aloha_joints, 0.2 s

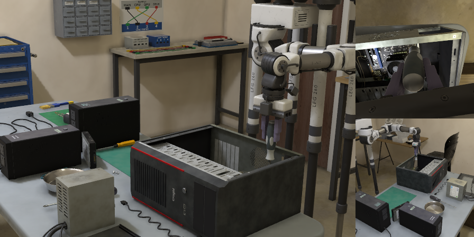R joints -95 95 88 109 84 91 162, 597 309 231, -1 0 -100, -8 100 0, 31. Torso joints 675. Base. Camera 1837 1256 731, -64 -71 -28, -75 67 1
[-1.662, 1.653, 1.531, 1.896, 1.473, 1.594, 2.822, 0.28, 0.675, 0.000, 0.000, 0.000]

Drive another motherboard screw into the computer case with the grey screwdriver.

[-1.668, 1.665, 1.523, 1.894, 1.450, 1.591, 2.629, 0.20, 0.675, 0.000, 0.000, 0.000]
